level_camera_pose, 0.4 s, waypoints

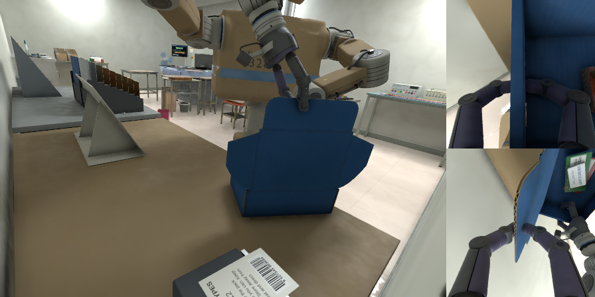R 161 75 446, 47 84 -27, -15 38 91, 0, tips 0 -8 146, 0 9 147. L 296 343 541, 14 82 -56, -98 4 -19, 4, tips 0 12 129, 0 -9 130. Base. Camera 352, 3 38 93, 100 -8 0
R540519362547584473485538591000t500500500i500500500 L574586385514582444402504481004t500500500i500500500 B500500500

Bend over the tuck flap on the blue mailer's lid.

R540519362547584474485537592000t500522486i500468478 L574586385514582445402504482000t500489493i500519487
